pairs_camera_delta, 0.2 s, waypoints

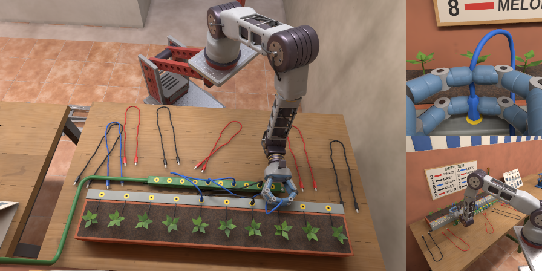R 262 238 819, -7 87 -49, -100 -5 4, 0, tips 18 -7 128, 18 5 129, -18 9 129, -18 -12 131. Base. Camera 939, 1 -49 -87

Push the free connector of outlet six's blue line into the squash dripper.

position x=+0 y=+5 z=+11 rotation rx=+0.0 ry=+0.3 rz=-0.2 thumb thumb_x=+0 thumb_y=+16 thumb_z=-12 index index_x=+0 index_y=-25 index_z=-21 middle middle_x=+0 middle_y=-29 middle_z=-21 ring ring_x=+0 ring_y=+32 ring_z=-25 | base forward=+0 left=+0 turn_left=+0.0
